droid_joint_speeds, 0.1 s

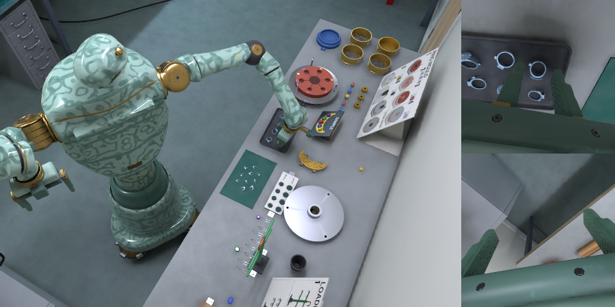R joints 130 59 -80 120 -113 148 -170, 321 -258 449, 0 0 -100, 0 100 0, 110. L joints 46 90 -75 83 118 -74 -144, 287 607 37, -13 -5 -99, 43 -90 -1, 35. Torso joints 344. Base. Camera 969 -59 1454, -45 26 -86, 50 87 1

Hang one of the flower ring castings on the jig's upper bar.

[0.00, 0.00, 0.00, 0.00, 0.00, 0.00, 0.00, 0.00, -0.07, -0.10, -0.04, -0.12, -0.04, 0.13, -0.08, 0.68, 0.000, 0.000, 0.000, 0.00]
